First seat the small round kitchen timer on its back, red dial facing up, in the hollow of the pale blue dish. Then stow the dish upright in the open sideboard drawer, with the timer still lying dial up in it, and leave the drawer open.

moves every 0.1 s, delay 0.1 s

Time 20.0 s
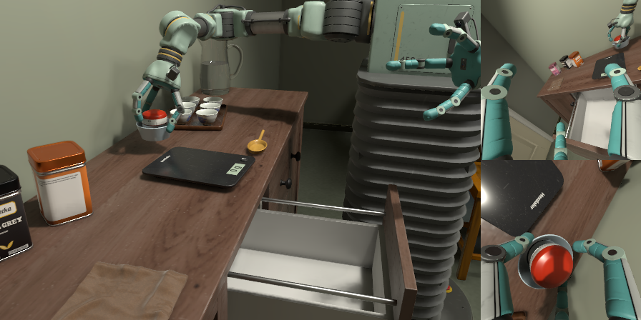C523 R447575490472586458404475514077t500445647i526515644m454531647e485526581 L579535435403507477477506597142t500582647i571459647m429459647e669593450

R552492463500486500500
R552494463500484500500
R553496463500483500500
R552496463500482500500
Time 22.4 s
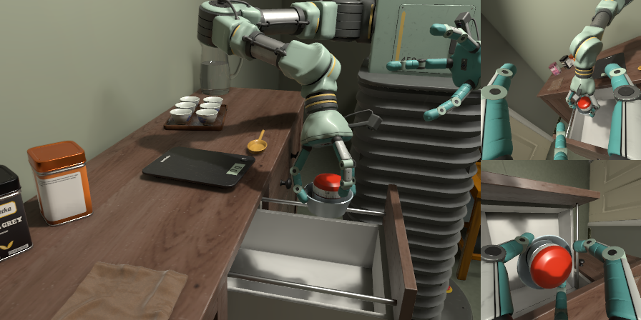C523 R544591420514587452430475433078t500445647i526515644m452529647e488522496 L580535435403507477477506597142t500582647i571459647m429459647e669592449

R501562502
R501563501
R501562501
R501561501
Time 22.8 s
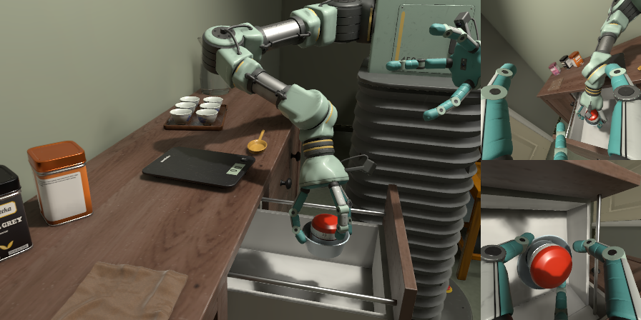C523 R545613419515586452430475434078t500445647i526515644m451529647e490536494 L579535435403507477477506597142t500582647i571459647m429459647e669592449

R500556502
R501549501
R501538501
R501527501e509516496
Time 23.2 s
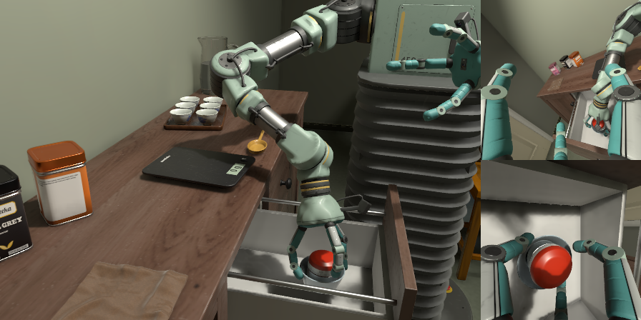C523 R545634419515587452430475433078t500445647i526515644m451529647e494550494 L579535435403507477477506597142t500582647i571459647m429459647e669592449

R501515501
R500506501
hold
hold
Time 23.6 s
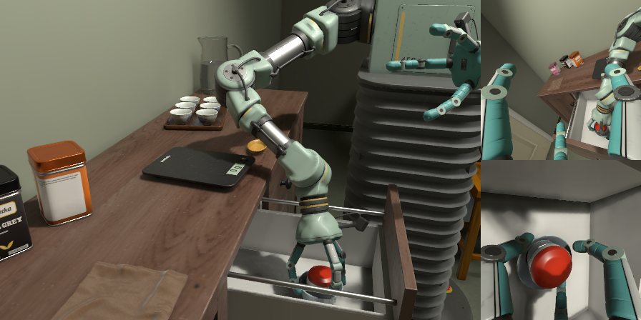C523 R545642419515586452430475434078t500445647i526515644m451529647e497554493 L579535435403507477477506597142t500582647i571459647m429459647e669592449

R501498501
hold
R501499501
R501501501
R501502501
R501503501
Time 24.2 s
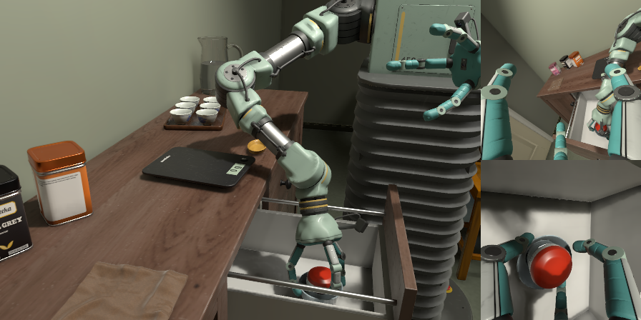C523 R545642419514586452430475434078t500445647i526515644m451529647e497554493 L579535435403507477477506597142t500582647i571459647m429459647e669592449

R501504501
R501504501
R501504501
R501503501
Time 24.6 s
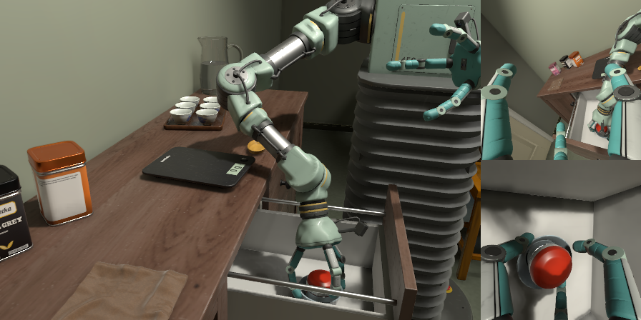C523 R545644419515586452430475434078t500445647i526515644m451529646e497556493 L579535435403507477477506597142t500582647i571459647m429459647e669592449

R500505501
R501497501
hold
hold
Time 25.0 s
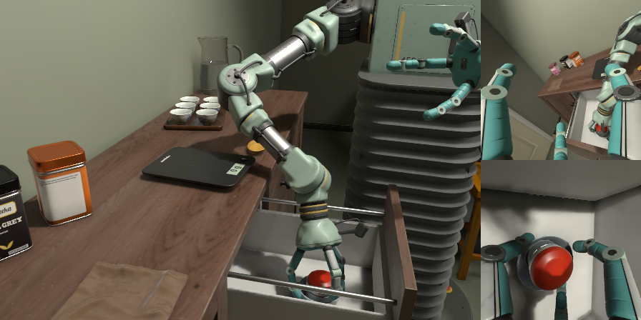C523 R545645419514587452430475433077t500446647i526515644m452529646e498556493 L579535435403507477477506597142t500582647i571459647m429459647e669593449

hold
hold
hold
R500499501t500506500m507492500
Rt500501500m501499500
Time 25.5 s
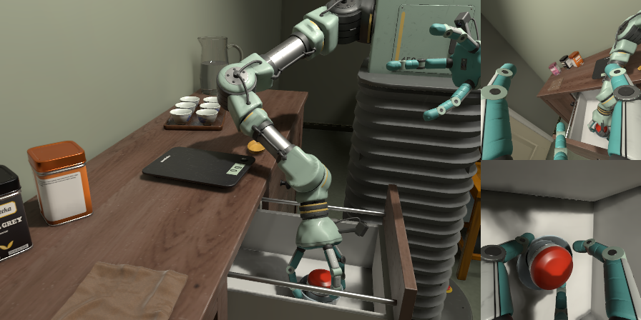C523 R545644419515586452430475434078t500446647i526515644m452529646e497556493 L579535435403507477477506597142t500582647i571459647m429459647e669592449

Rt500499500i501501500m499500500
Rt500497500i503502500m498501500
Rt500497500i504502500m497501500
Rt500493500i510506501m494503500
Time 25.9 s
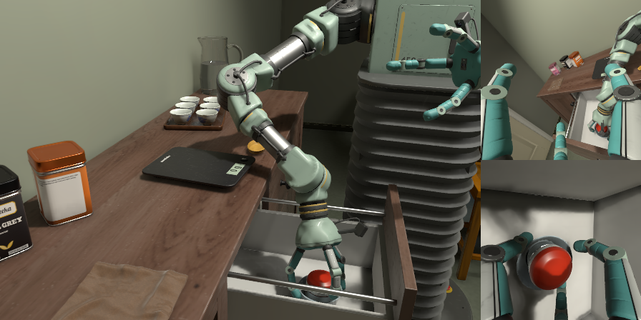C523 R545645419515586452430475434084t500442647i528516644m449531646e498556493 L579535435403507477477506597142t500582647i571459647m429459647e669592449

Rt500486500i525514502m488506500
Rt500487500i529517502m488506500
Rt500494500i522513501m494503500
Rt500501500m501499500
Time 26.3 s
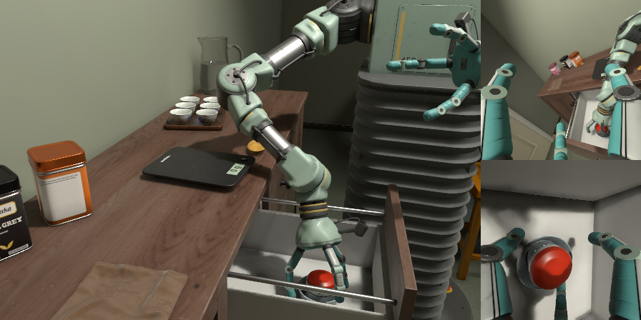C523 R545645419514586452430475434120t500429647i553531647m438536647e497556493 L579535435403507477477506597142t500582647i571459647m429459647e669592449

Rt500502500i504502500
Ri502501500
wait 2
R501496501
R501492501
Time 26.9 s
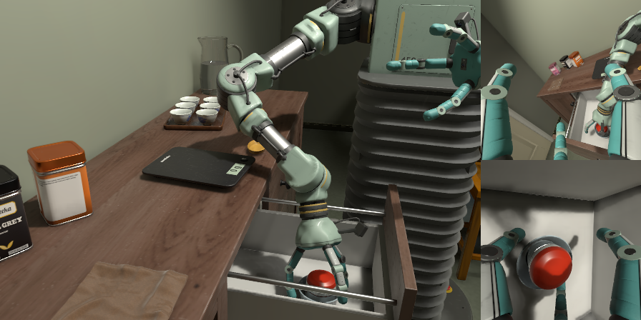C523 R545645419515587452430475434123t500431647i560535647m440535647e497556493 L579535435403507477477506597142t500582647i571459647m429459647e669593449

R501483501
R501473501
R501461501
R501449500
